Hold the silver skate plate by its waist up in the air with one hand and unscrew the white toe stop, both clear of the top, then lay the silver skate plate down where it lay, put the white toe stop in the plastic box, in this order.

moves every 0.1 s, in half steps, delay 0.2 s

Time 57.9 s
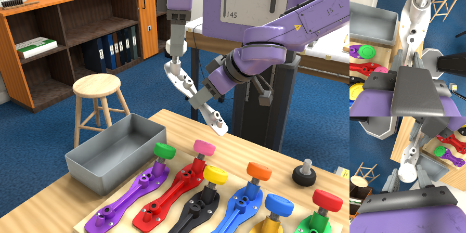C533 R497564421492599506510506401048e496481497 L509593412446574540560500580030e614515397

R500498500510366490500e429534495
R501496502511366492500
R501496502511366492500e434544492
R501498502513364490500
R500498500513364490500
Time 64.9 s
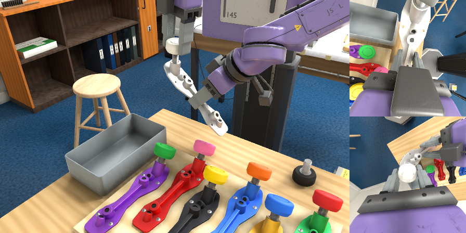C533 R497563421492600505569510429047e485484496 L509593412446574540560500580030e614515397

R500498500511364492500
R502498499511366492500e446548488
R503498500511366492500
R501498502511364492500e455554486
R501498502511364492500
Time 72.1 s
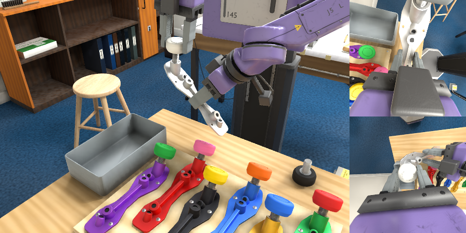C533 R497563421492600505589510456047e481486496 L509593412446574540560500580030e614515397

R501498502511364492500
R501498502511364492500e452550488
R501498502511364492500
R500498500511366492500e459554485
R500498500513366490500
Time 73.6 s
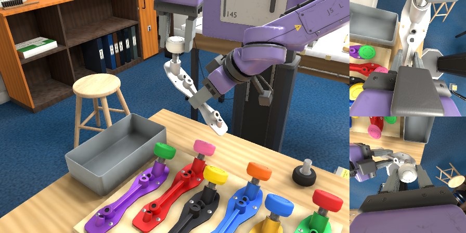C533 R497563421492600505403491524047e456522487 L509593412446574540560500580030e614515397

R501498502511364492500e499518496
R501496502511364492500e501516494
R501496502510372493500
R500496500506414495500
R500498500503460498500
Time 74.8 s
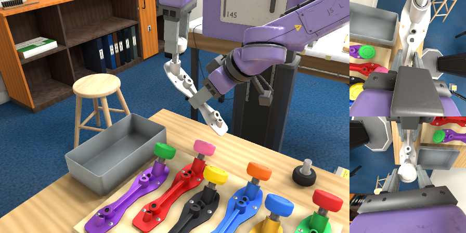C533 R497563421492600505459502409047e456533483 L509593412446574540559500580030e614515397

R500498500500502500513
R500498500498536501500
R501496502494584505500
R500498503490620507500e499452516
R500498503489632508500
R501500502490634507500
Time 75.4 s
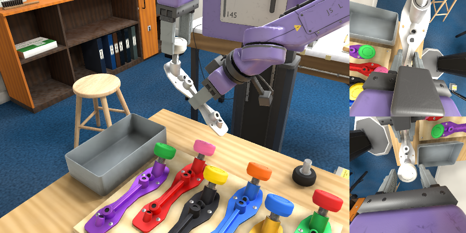C533 R497562420492600506439500421060e456530484 L509593412446574540560500580030e614515397

R500500500490636507500e507446517
R500500500489636508500
R501500502489636508500e512450516
R501498502489634508500
R501498502489634508500
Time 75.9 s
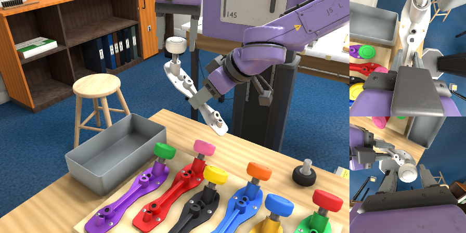C533 R497563421492599506402491519060e457517488 L509593412446574540560500580030e614515397

R500498500489634508500e525448517
R500500500490636507500
R500500500490636507500e530452513
R500500500489636508500
R501500502489634508500
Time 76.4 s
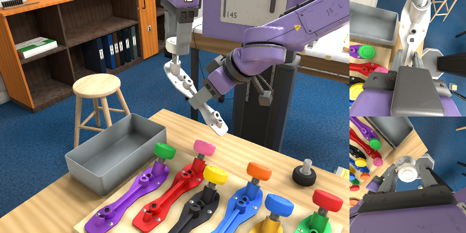C533 R497563421492600506475492596060e462504492 L509593412446574540560500580030e614515397

R501500502489634508500e542452514
R501498502490634507500
R500500500490636507500
R500500500490636507500e557460510
R500500500489636508500
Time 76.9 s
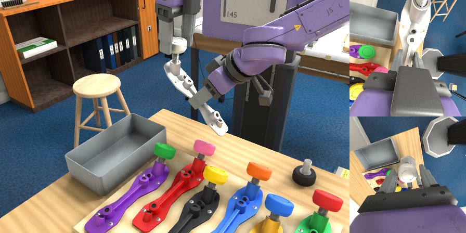C533 R497563421492600506576502565060e472492495 L509593412446574540560500580030e614515397

R501498502489634508500e560466508
R500498500489634508500
R500498500490634507500
R500500500490636507500e573478501
R500500500489636508500
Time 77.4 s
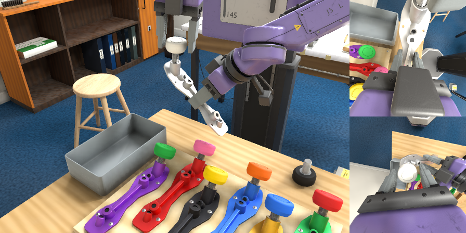C533 R497563421492600505591509460060e487483497 L509593412446574540560500580030e614515397

R501500502489634508500e564488500
R500498503489634508500e540494500
R500498503490634507500e520498500
R498500501492600506500e509500498
R500500500495552504500
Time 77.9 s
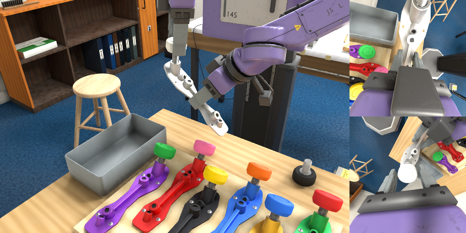C533 R497563421492600505503506400060e503479497 L509593412446574540560500580030e614515397

hold
hold
hold
R500500500505450496483
R500500500508400494500
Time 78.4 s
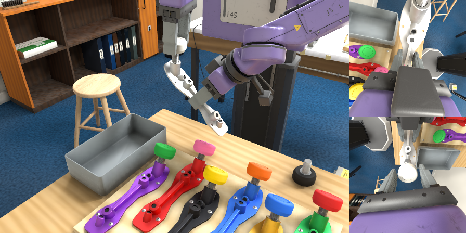C533 R497563421492600505459502409060e504479497 L509593412446574540560500580030e614515397

R500498500511368492500e424514501
R498498501511364492500
R500498500511364492500
R501498502510366490495e423530497
R501498502510366490500
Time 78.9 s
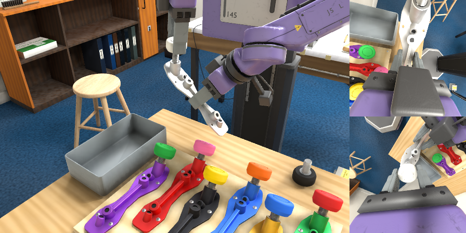C533 R497563421492600506532508405048e492481497 L509593412446574540560500580030e614515397

R501496502510366490500
R500498500511364492500e438542491
R500498500511364492500
R500500500510364493500e445548486
R500500500510366493500
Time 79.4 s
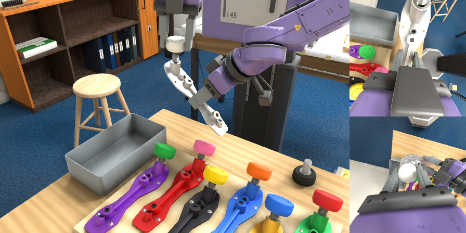C533 R497562421493600505599508488048e476489496 L509593412446574540560500580030e614515397

R501500502510366493500e455550486
R501498502510366493500
R501498502511364492500e464554485
R501500502511364492500
R500500500510364493500e473556483
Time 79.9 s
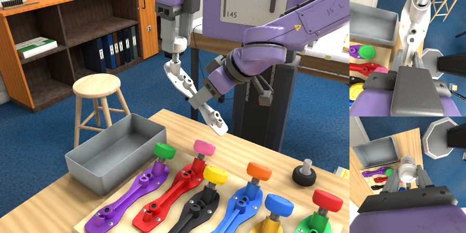C533 R497562421493600505555499584048e464501493 L509593412446574540560500580030e614515397

R500500500510366493500
R501500502510366493500e480556483
R501498502510366493500
R500498500511364492500e486558481
R500498500511364492500
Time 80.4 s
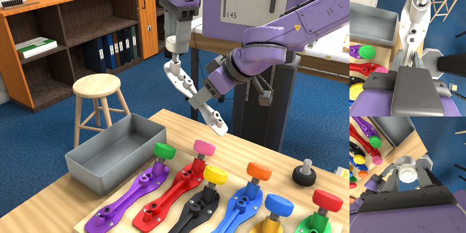C533 R497562421492600506449491585048e458513489 L509593412446574540560500580030e614515397

R501500502511366492500
R501500502510366493500e495554484
R501500502510364493500e498542487
R500498500510364493500e500520493
R500498500511366492500e500510497
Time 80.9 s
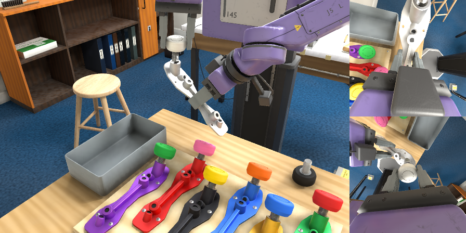C533 R497562421492600506401493491048e456526485 L509593412446574540560500580030e614515397

R503498500510374493500
R503498500506414495500
R500498500503460498500
hold
hold
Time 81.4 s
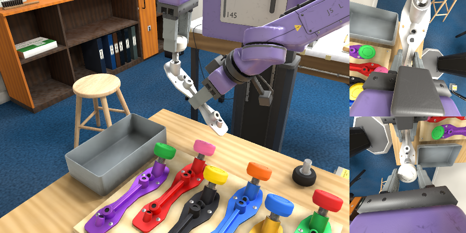C533 R497562421492600505455501411048e456532484 L509593412446574540560500580030e614515397

R501500502
R500496500
R496480498
R491464494498504501500
R480468487492518503500
R470486480485534503500 L503498500499500498500
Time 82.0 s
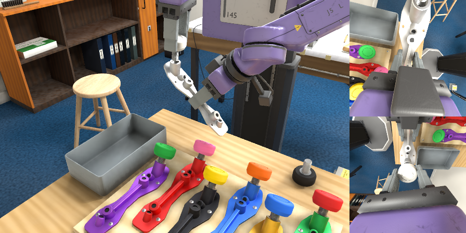C533 R497561420492600506459502409048e456531483 L509593412446574540560500580030e614515397

R463506473479548505500 L506502498496500495500
R459522471476554508500 L510508493492500489500
R459528471474558509500 L518512487487500482500
R460530472473558507500e486526511 L523516483483500477500
R460530472474558505500e486532511 L529516481481500474500
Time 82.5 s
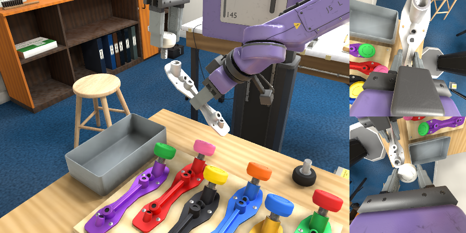C533 R490559415489599497435490425048e454530485 L510593411449577538560500580030e613513398

R459532471471558501500 L530518480479500471500
R459534471470556500500 L531518477477500469500
R460534472469556498500 L531518477477500469500
R460534472469556498500e488530514 L531516477479500471500
R460536472468556497500e488534514 L530514480480500473500
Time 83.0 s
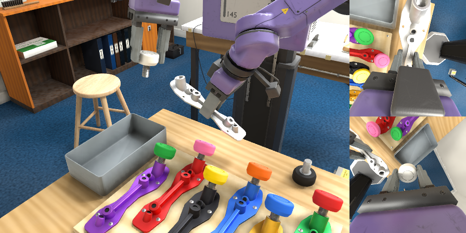C533 R480566408481596482409475467048e451537488 L516598407467591525560500580030e605503404

R459544471468554494500e486536515 L527514480481500474500
R460552470467552492500e489538518 L526516481481500477500e474488519
R461560471466550491500e489544518 L524530485483500477500e455494523
R464560475467548489500e491544519 L519540489487500482500
R469556478470542490500 L512550493490500487500
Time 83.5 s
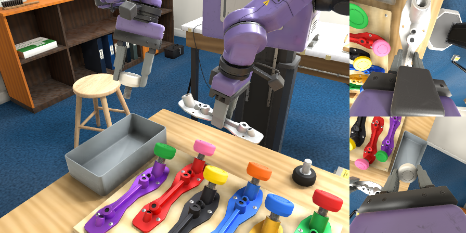C533 R470576401473591469404477516048e448545492 L523602401488599509559500580030e595497411

R470550480473538490500 L506552495
R477542482477532492500 L503548498
R482536486480526493500 L503544500
R486528491484520495500 L501538502
R488522494488516497500e502522503 L501534502
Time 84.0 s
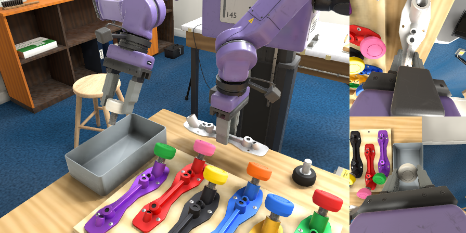C533 R462589396468585458415493552048e447553495 L526613400498600502559500581030e586500413

R492512496e503514500 L500528500
L500524500
R500498500 L500518500
L501512502
L500506500
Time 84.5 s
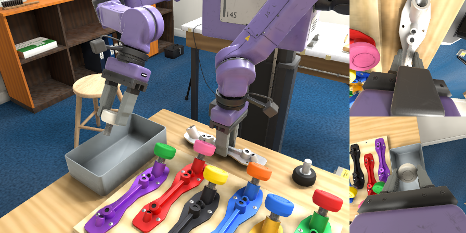C533 R460594394465582455421500561048e447556496 L526622400497600502559500581030e582504412

hold
hold
L501498502
hold
L501500502500500500524
hold
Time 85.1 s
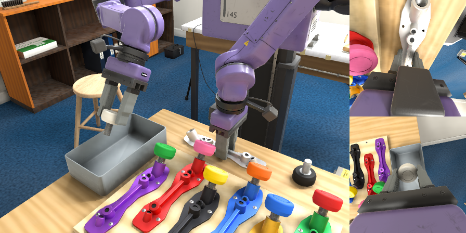C533 R460594394465582455421500561048e447556496 L526624400497600502559500580030e581505411

hold
hold
L500496500
L500478500
R500502500 L500454500
R500514500 L500426500
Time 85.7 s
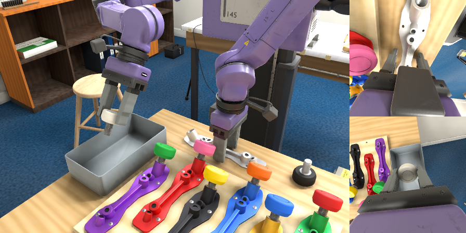C533 R460594394465582455421500561048e447556496 L526623400497600502559500580054e581505412

R499530498 L506406501
R499544498 L516394498
R498552497e504522502 L530394497
R498552497e505528504 L543408498
R498550497 L550426498
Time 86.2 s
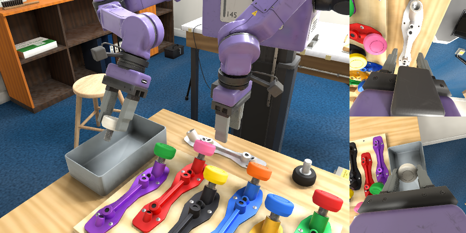C533 R459599394465582455421499561048e447557496 L527606399497600502559501581054e589495415

R498542497 L548446497
R499538498 L538462497
R500532497 L523480498
R499528498
R499522498
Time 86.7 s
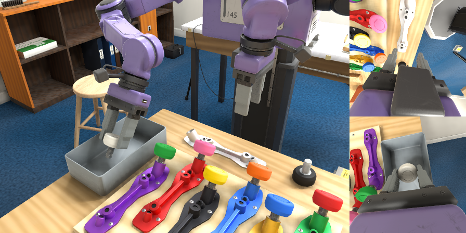C533 R459610393465582455421500561048e449562496 L537589399497600502559501580054e604487419

R497516500
hold
hold
hold
L500500500
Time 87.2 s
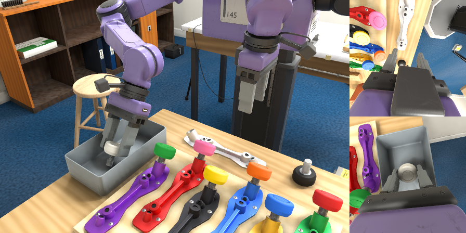C533 R458615392465582455421500561048e449564496 L538589399497600502559500580054e606486420

hold
R500502500500500500511
hold
hold
R500500500
R501498502
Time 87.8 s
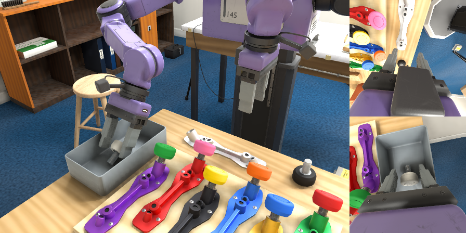C533 R458615392465582455421500561059e449564496 L538589399497600502559500580054e606486420

R504488505e500502503
R505474506e498500504
R507460510
R510448513
R513434515
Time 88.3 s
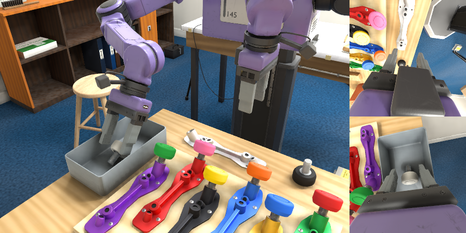C533 R459612393465582455421500561059e449564497 L538589399497600502559500581054e606486420

R516424518e489472506
R517414523e489470506
R518412524e489464506
R517416523e491464504
R514428519e496468498
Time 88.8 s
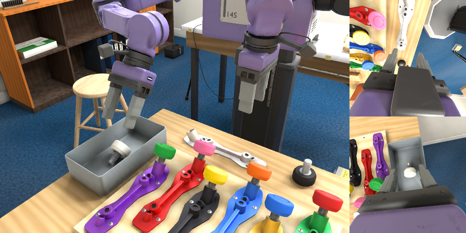C533 R463595398465582454421500561059e446558498 L538589399497600502559500580054e606486420

R511442514e496472501
R508456511e497478500
R505474506e500490497
Re502498496
hold
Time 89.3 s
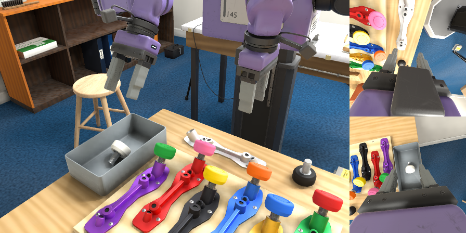C533 R465581402465582454421500561059e445551499 L538589399497600502559500581054e606486420

hold
hold
hold
hold
hold
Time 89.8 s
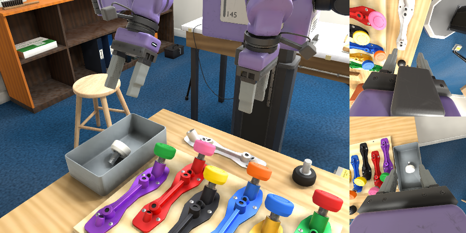C533 R466580402465582455421500561059e445550499 L538589399497600502559500580054e605486420

hold
hold
hold
hold
hold
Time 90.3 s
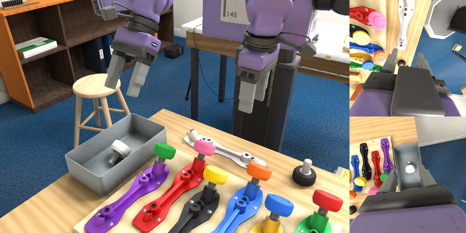C533 R466580402465582455421500561059e445550499 L538589399497600502559500580054e605486420

done
